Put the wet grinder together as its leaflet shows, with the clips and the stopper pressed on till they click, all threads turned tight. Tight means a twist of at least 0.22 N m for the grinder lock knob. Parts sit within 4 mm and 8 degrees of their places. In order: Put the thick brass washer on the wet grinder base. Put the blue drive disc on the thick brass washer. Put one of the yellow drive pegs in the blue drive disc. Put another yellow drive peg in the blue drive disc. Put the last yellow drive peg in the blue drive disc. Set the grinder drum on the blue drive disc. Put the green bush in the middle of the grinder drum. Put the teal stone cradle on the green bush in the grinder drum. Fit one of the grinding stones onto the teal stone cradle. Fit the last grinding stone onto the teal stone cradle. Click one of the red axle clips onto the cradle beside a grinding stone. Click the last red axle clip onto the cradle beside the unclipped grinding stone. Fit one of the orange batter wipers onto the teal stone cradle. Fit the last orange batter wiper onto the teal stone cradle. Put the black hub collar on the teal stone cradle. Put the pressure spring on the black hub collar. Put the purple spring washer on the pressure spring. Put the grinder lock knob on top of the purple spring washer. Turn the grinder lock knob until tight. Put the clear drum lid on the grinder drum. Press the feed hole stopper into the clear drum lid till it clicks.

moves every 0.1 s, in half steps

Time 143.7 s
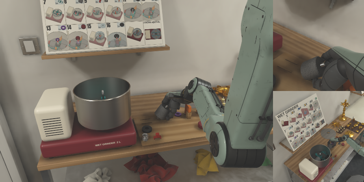C525 R533629462473596508486488598029t519534646i530587649m507577648r487551569e554574343

Rt500481503i501506500m501511502r500497508
R500500500502500501500t500490502i501502501m501507502r500499507
Rt500493501i500499500r500500506
Rt500493500i500499500m500504500
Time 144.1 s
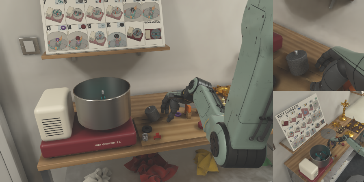C525 R533628462473596508486488598045t520524649i531590650m508587650r487548578e554574343

Rt500491500i500501500m500505500
hold
Rt499492501i500501500
Rt499492501i500502500m500502500
Rt499490500i500503500m500504500
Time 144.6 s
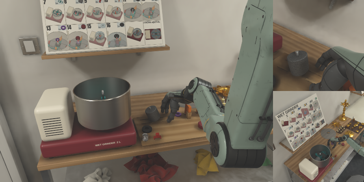C525 R533628462473596508486488598053t520519649i531592650m508591650r487548579e554574343

Rt499491500
hold
Rt498492500i500502500m500502500
Rt498489500i500505500m500505500
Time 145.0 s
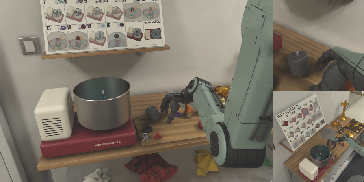C525 R533628462473596508486488598061t520515649i531595650m508596650r487548579e554574343

Rt498487500i500506500m500505500
Rt498488499m500504500
hold
hold
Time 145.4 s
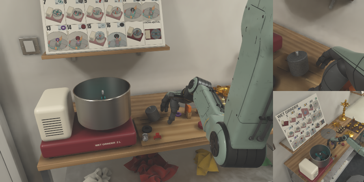C525 R533628462473596508486488598073t520508648i531600650m509600650r487548579e554574343

hold
Rt498496500
hold
Rt499498501
hold
R499504497t499499500
R498490499t499499500
R498474499500498504500t499500500
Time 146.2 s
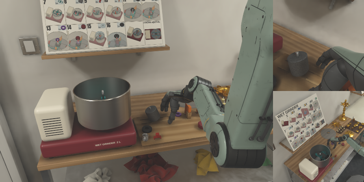C525 R533626462473596507485488598074t519507649i531600650m509601650r487548579e554574343

R496472500496498514500t500503500
R493480500494498522500t501504500
R491488499491498530500
R488490500491496534500
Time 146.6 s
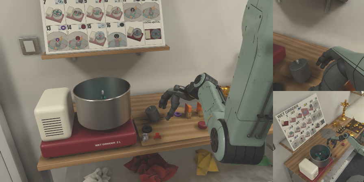C525 R531622462455589502486491599070t519511649i531600650m509601650r487548579e555574346

R488492500490496536500
R488494497488498535500
R488492497488498535500
R488492497490498536500
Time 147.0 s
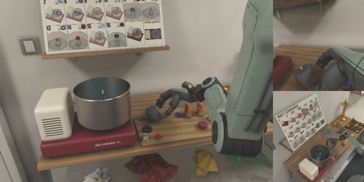C525 R527620461433574494485495599070t519511649i531600650m509601650r487548579e557573351

R487494499490498536500
R487494499488500535500
R489496498491500527500
R494498499493500519500
